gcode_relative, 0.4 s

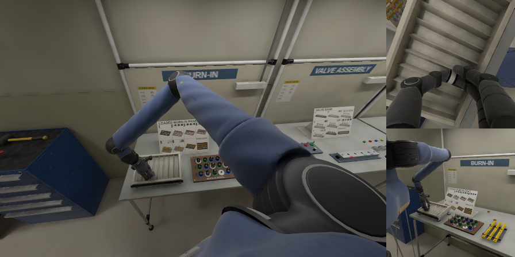R 703 -105 82, 7 -28 -96, -98 17 -12, 12, tips 0 -17 176, 15 14 176, -15 21 178. Base. Camera 128 -55 890, 62 -45 -64, -59 -81 0

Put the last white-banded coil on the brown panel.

G91 G1 X-8.1 Y-2.6 Z27.8 A1.1 B1.1 C-0.7 S0.0
M100 (thumb) 0.0 1.4 -0.2
M100 (middle) 0.0 -2.0 -1.0
